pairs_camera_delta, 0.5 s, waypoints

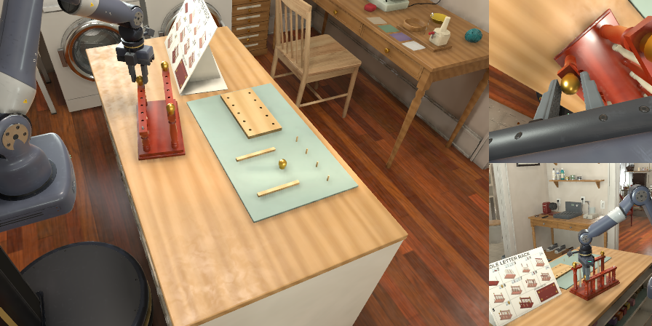R -361 -289 1330, -4 71 71, 98 17 -11, 31. Base. Camera 891, 4 -70 -71

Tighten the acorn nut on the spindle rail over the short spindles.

position x=+0 y=+1 z=+0 rotation rx=+2.5 ry=-44.5 rz=-44.7 | base forward=+0 left=+0 turn_left=+0.0
